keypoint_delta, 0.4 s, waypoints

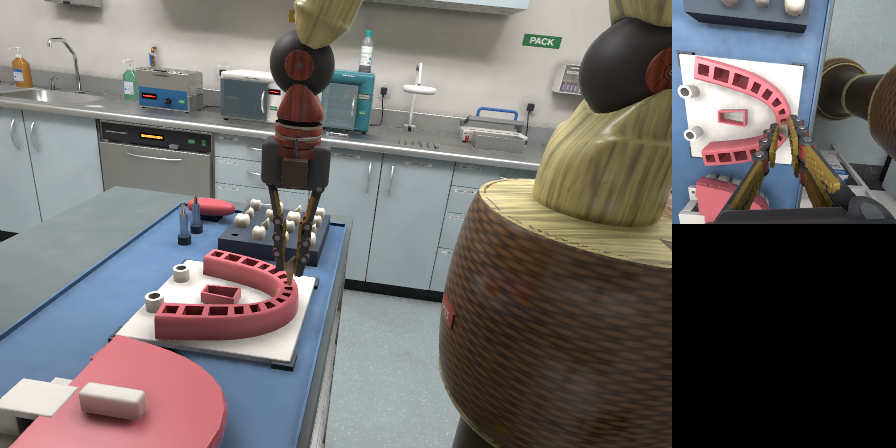R -40 299 577, 0 100 0, 100 0 3, 15. Base. Camera 404, 4 38 92, 100 -10 0

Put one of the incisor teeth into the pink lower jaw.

R500503500515500501484500500 B500500500
